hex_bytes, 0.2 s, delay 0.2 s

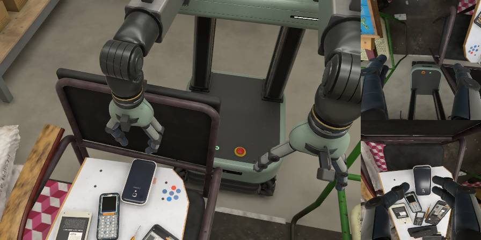R -95 629 437, 1 100 -1, 98 -2 -19, 44, tips 0 -31 145, 12 30 146, -12 30 146. L 226 551 315, 0 100 0, -98 0 19, 126, tips 0 75 145, 12 -74 147, -12 -74 147. Camera 739, 0 78 63, 100 0 0

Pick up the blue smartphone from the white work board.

7FE80C805800800800927800800800800800800800800800800800800800800800000800800800800800800800800800
